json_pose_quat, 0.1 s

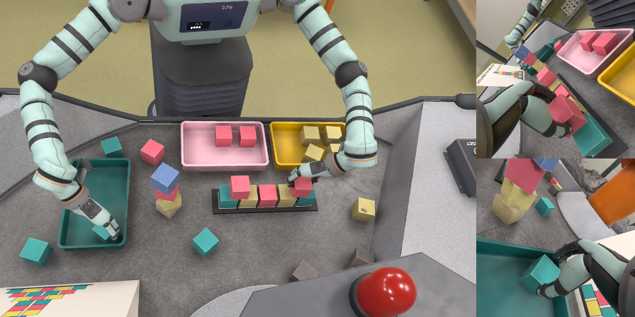R 616 -375 67, 0 0 -100, 76 65 0, 57, tips 13 5 105, 18 74 106, 3 74 105. L 614 166 114, -1 0 -100, 16 99 0, 45, tips 13 -10 105, 18 -67 105, 3 -68 105. Base. Camera 1037 -256 1031, -49 24 -84, 25 96 13
{"right": {"position": [0.616, -0.375, 0.067], "rotation": [0.001, -0.421, -0.907, 0.000], "gripper": 0.057, "thumb": [0.013, 0.005, 0.105], "index": [0.018, 0.074, 0.106], "middle": [0.003, 0.074, 0.105]}, "left": {"position": [0.614, 0.166, 0.114], "rotation": [0.007, -0.083, -0.997, 0.000], "gripper": 0.045, "thumb": [0.013, -0.010, 0.105], "index": [0.018, -0.067, 0.105], "middle": [0.003, -0.068, 0.105]}, "base": [0.000, 0.000, 0.000]}

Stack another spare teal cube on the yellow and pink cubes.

{"right": {"position": [0.615, -0.376, 0.051], "gripper": 0.053, "thumb": [0.013, 0.007, 0.105], "index": [0.018, 0.072, 0.106], "middle": [0.003, 0.072, 0.105]}, "left": {"position": [0.614, 0.167, 0.104], "rotation": [0.006, -0.082, -0.997, 0.000], "gripper": 0.029, "thumb": [0.014, -0.027, 0.102], "index": [0.018, -0.057, 0.104], "middle": [0.004, -0.063, 0.104]}}
